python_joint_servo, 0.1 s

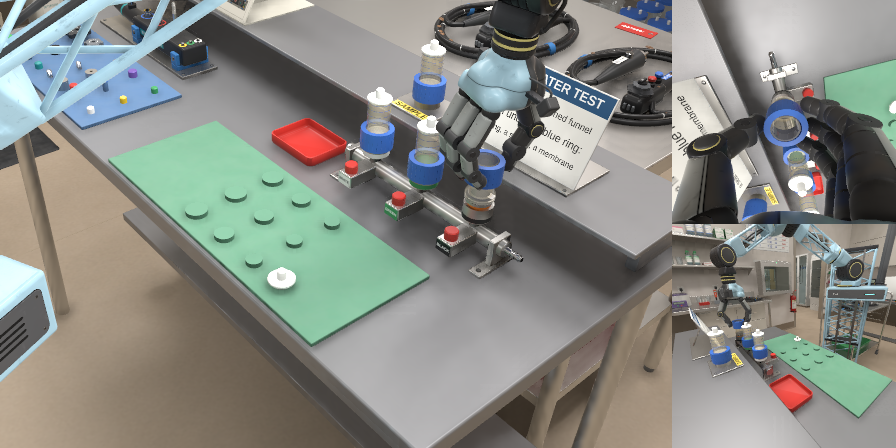R joints 49 55 33 75 -29 61 -151, 753 -405 1011, -2 4 -100, -75 66 4, 52, tips 0 -36 176, 30 29 177, 0 39 178, -30 29 178. Torso joints 595. Camera -231 -595 1626, 73 32 -60, 42 -91 4
arm.servo_j([0.862, 0.956, 0.576, 1.310, -0.509, 1.059, -2.639])
arm.gripper.move(0.052)
arm.move_thumb(0.000, -0.036, 0.176)
arm.move_index(0.030, 0.029, 0.177)
arm.move_middle(0.000, 0.039, 0.178)
arm.move_ring(-0.030, 0.029, 0.178)
torso.move(0.595)

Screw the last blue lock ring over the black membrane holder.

arm.servo_j([0.862, 0.960, 0.577, 1.308, -0.512, 1.058, -2.646])
arm.gripper.move(0.036)
arm.move_thumb(0.000, -0.028, 0.175)
arm.move_middle(0.000, 0.026, 0.177)
